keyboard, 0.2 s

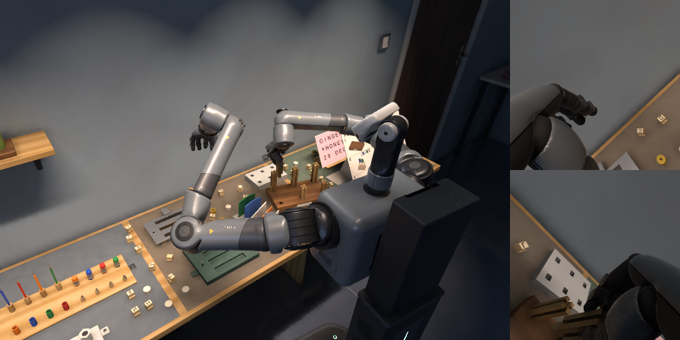R 113 802 1209, 31 94 16, -44 -1 90, 16, tips 17 29 123, 25 62 125, 6 60 124, -14 43 56. L -149 678 1070, 0 100 0, 48 0 -88, 96, tips 17 13 122, 29 -106 123, 6 -107 125, -18 -107 121. Base. Camera 1012, 1 57 82, 100 -2 0

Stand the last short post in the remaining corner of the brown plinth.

R> d8 f39 s23 e2 x15
